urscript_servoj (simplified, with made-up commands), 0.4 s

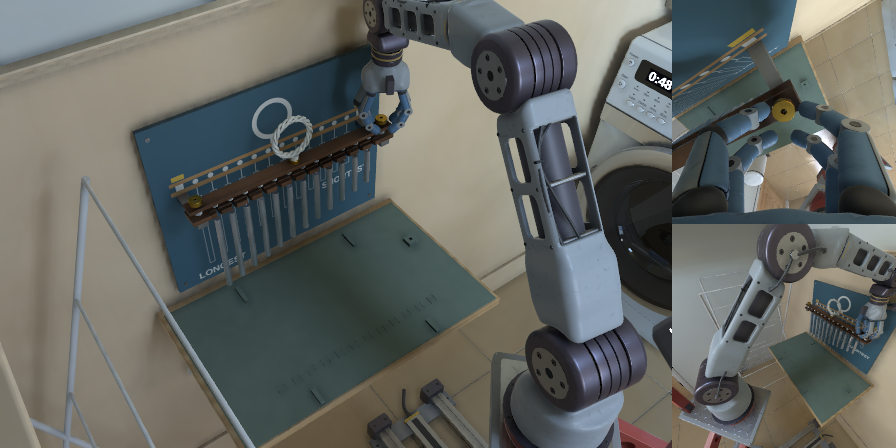R joints 54 32 77 0 70 107, 626 -510 355, 1 -1 -100, -95 -32 0, 31, tips 18 -23 146, 18 24 146, -18 15 145, -18 -16 145. Torso joints 459. Base. Camera 505 582 1165, 14 -69 -71, -98 -19 -1
servoj([0.9458, 0.5585, 1.3517, 0.0008, 1.2225, 1.8741])
rq_move(193)
set_thumb([0.018, -0.023, 0.146])
set_index([0.018, 0.024, 0.146])
set_middle([-0.018, 0.015, 0.145])
set_ring([-0.018, -0.016, 0.145])
set_torso([0.459])
set_base([0.000, 0.000, 0.0000])

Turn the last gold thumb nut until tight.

servoj([0.9699, 0.5669, 1.3375, 0.0009, 1.2304, 0.9278])
rq_move(198)
set_thumb([0.018, -0.022, 0.146])
set_index([0.018, 0.022, 0.146])
set_middle([-0.018, 0.022, 0.146])
set_ring([-0.018, -0.022, 0.146])
